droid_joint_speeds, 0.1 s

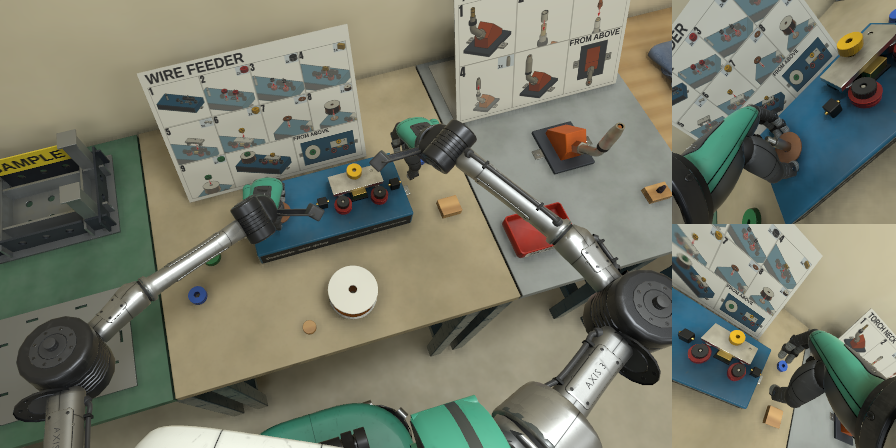R joints 78 70 -74 99 63 -60 36, 564 -342 172, 0 -1 -100, 100 -3 0, 44, tips 15 17 124, 24 76 125, 6 76 126, -10 41 66, -22 39 59. L joints 81 9 -94 72 -135 59 -116, 584 -77 65, 2 0 -100, -98 22 -2, 46, tips 15 -17 125, 24 -78 126, 6 -78 126, -10 -42 59, -21 -41 53. Torso joints 291. Camera 111 -97 986, 41 -9 -91, -28 -96 -3

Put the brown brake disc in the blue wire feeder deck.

[0.00, 0.00, 0.00, 0.00, 0.00, 0.00, 0.00, 0.32, 0.000, -0.053, 0.000, 0.000, 0.056, 0.000, 0.000, 0.060, 0.000, 0.000, 0.000, 0.000, 0.000, 0.000, 0.000, 0.00, 0.00, 0.00, 0.00, 0.00, 0.00, 0.00, 0.54, 0.000, 0.021, 0.000, 0.000, -0.015, 0.000, 0.000, -0.015, 0.000, 0.000, 0.000, 0.000, 0.000, 0.000, 0.000, 0.000]
